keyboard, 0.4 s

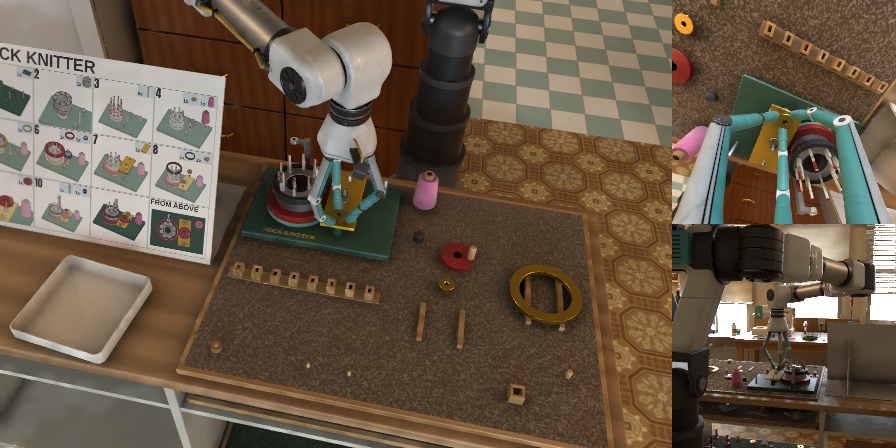R 35 712 700, -2 100 2, -95 -2 31, 19, tips 0 -14 199, 14 9 199, -15 6 199. Base. Camera 1583, 3 72 69, 100 -4 0

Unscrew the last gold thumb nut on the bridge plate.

> a1 i1 q50 l1 x15
